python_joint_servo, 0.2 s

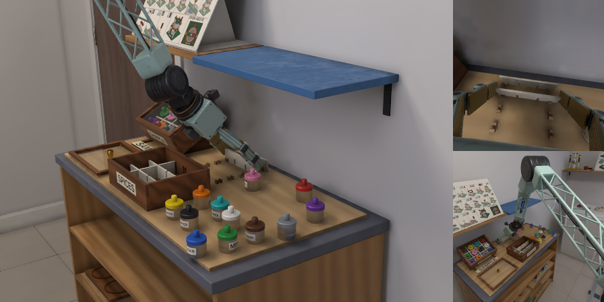R joints 23 55 99 131 20 -150, 1000 -310 860, 67 0 -74, 1 -100 0, 163. Torso joints 152. Base. Camera 58 -1771 1480, 49 81 -33, 85 -53 -4
arm.servo_j([0.396, 0.964, 1.722, 2.279, 0.351, -2.618])
arm.gripper.move(0.163)
torso.move(0.152)
base.move(0.000, 0.000, 0.000)

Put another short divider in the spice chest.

arm.servo_j([0.396, 0.951, 1.725, 2.264, 0.346, -2.601])
arm.gripper.move(0.157)
